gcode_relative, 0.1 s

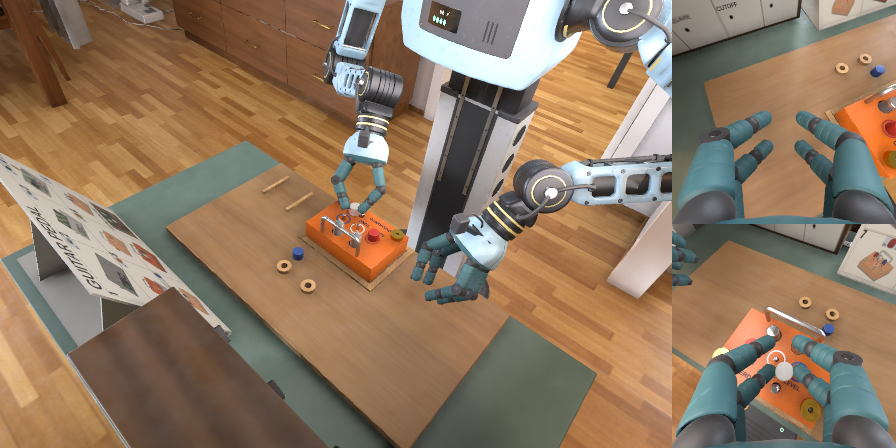R 392 5 120, 59 32 -74, 48 -88 1, 16, tips 18 -16 131, 19 16 131, -19 17 131, -19 -17 131. L 449 217 120, 58 -27 -77, -42 -91 0, 24, tips 19 20 131, 19 -21 131, -19 -20 131, -19 20 131. Base. Camera 875 367 665, -54 -46 -71, -68 73 5

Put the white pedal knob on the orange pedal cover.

T1 G91 G1 X0.1 Y0.4 Z-0.1 A0.2 B0.0 C0.1 S16.3
